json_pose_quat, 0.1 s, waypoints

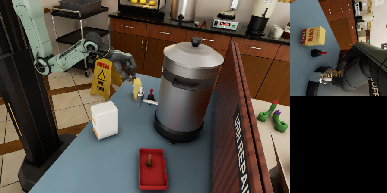R 566 94 230, 64 -15 -76, 24 97 1, 7, tips 19 37 148, 21 73 150, 8 54 76, -14 51 67. Camera 902 -739 726, -24 79 -56, 94 34 7
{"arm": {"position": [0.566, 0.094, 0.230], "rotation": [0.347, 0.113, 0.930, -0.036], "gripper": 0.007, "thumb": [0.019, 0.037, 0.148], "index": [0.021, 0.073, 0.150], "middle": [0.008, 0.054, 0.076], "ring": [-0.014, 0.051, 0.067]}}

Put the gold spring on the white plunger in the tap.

{"arm": {"position": [0.604, 0.092, 0.238], "rotation": [0.351, 0.127, 0.927, -0.037], "gripper": 0.000, "thumb": [0.021, 0.050, 0.145], "index": [0.023, 0.059, 0.146]}}
